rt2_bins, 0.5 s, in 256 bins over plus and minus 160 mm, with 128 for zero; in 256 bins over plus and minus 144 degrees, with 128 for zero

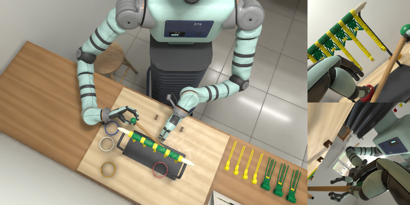R 442 -220 933, 58 81 -3, -80 58 17, 12, tips 13 27 104, 18 52 105, 4 52 105. L 502 -95 928, 44 -36 -82, -76 35 -56, 24, tips 13 -21 105, 18 -57 105, 3 -58 105. Base. Camera 659 -131 1895, -30 -1 -95, -1 100 0

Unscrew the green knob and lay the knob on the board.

0 128 128 128 128 128 128 216 128 128 128 128 128 128 128 128 128 132 119 113 116 133 123 177 128 128 128 128 128 128 128 128 128 128 128 128
